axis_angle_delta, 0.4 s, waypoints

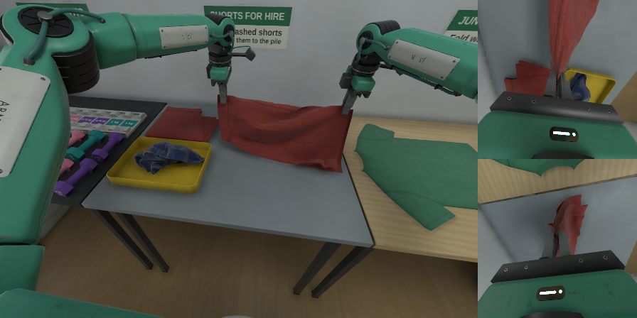R 769 -249 1018, 7 0 -100, -100 -2 -7, 8. L 772 161 1024, 8 0 -100, -100 -2 -8, 7. Base. Head 9 43. Camera 139 12 1343, 72 11 -69, 15 -99 0

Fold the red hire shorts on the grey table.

right position: 2.9 -0.1 6.0; rotation: 0.03 -1.00 0.00 4.7; gripper: 0.8
left position: 2.6 0.1 6.2; rotation: 0.05 -1.00 0.00 4.8; gripper: 0.8
base: 0.0 0.0 0.0
